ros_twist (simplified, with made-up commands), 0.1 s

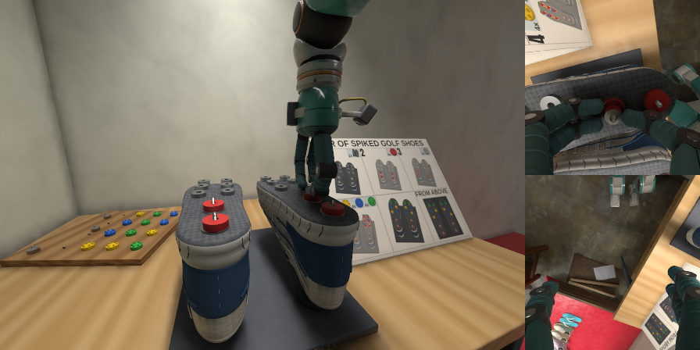R 412 -152 347, 0 0 -100, 1 100 0, 126, tips 0 -75 146, 12 74 147, -12 74 147. L 410 201 180, 0 0 -100, -72 -70 0, 19, tips 0 19 130, 12 -17 131, -12 -18 131. Base. Head 46 11. Camera 171 67 259, 68 70 -19, 72 -70 0

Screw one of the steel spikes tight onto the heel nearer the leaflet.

right_twist: {linear: {x: 0.000, y: 0.000, z: 0.000}, angular: {x: 0.00, y: 0.00, z: 0.00}}
right_gripper: {position: 0.126}
right_thumb: {thumb_x: 0.000, thumb_y: 0.000, thumb_z: 0.000}
right_index: {index_x: 0.000, index_y: 0.000, index_z: 0.000}
right_middle: {middle_x: 0.000, middle_y: 0.000, middle_z: 0.000}
left_twist: {linear: {x: 0.000, y: 0.000, z: 0.000}, angular: {x: 0.00, y: 0.00, z: 0.00}}
left_gripper: {position: 0.014}
left_thumb: {thumb_x: 0.000, thumb_y: 0.000, thumb_z: 0.000}
left_index: {index_x: 0.000, index_y: 0.010, index_z: 0.000}
left_middle: {middle_x: 0.000, middle_y: 0.010, middle_z: 0.000}
cmd_vel: {linear: {x: 0.000, y: 0.000}, angular: {z: 0.00}}
head: {pan: 0.00, tilt: 0.00}
